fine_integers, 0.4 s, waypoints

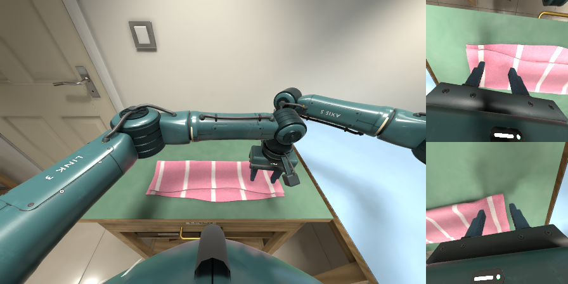R 495 -216 193, -9 1 -100, 1 -100 -1, 53. L 389 -158 200, 7 0 -100, 13 99 1, 52. Base. Head 0 41. Camera 114 0 593, 75 0 -66, 0 -100 0
49485,-21552,19317,-31302,-208,1489,5297,38908,-15761,20036,2037,30604,82,5247,0,0,0,-22,7209

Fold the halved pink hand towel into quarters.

49514,-20505,17491,-31259,-42,1497,5297,39126,-19710,18001,-66,30432,-32,5247,-18,-7,-1,-25,7209
